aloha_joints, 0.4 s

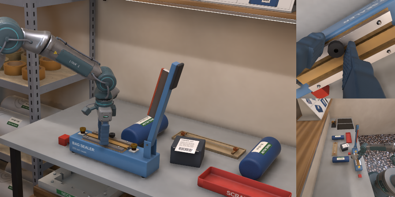R joints 52 25 98 8 56 3, 393 -411 96, 10 7 -99, 86 50 12, 33. Torso joints 19. Base. Camera -1103 -1044 854, 90 27 -34, 31 -95 4
[0.901, 0.437, 1.715, 0.144, 0.984, 0.058, 0.37, 0.019, 0.000, 0.000, 0.000]

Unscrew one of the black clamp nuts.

[0.888, 0.406, 1.760, 0.069, 0.863, 1.071, 0.37, 0.019, 0.000, 0.000, 0.000]
